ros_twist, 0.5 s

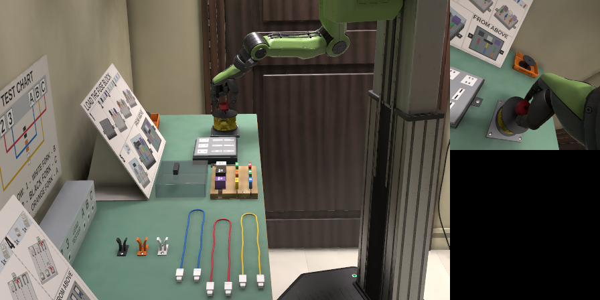R 364 -306 900, 0 0 -100, 88 -48 0, 19, tips 15 24 124, 15 69 125, 6 45 63, -10 43 56. Base. Camera 768 1626 1527, -19 -91 -37, -98 21 -2

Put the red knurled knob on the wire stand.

twist: {linear: {x: 0.000, y: -0.001, z: -0.012}, angular: {x: 0.00, y: 0.00, z: 0.02}}
gripper: {position: 0.003}
thumb: {thumb_x: 0.000, thumb_y: -0.006, thumb_z: 0.001}
index: {index_x: -0.001, index_y: 0.006, index_z: 0.001}
middle: {middle_x: 0.000, middle_y: 0.000, middle_z: 0.000}
ring: {ring_x: 0.000, ring_y: 0.000, ring_z: 0.000}
cmd_vel: {linear: {x: 0.000, y: 0.000}, angular: {z: 0.000}}
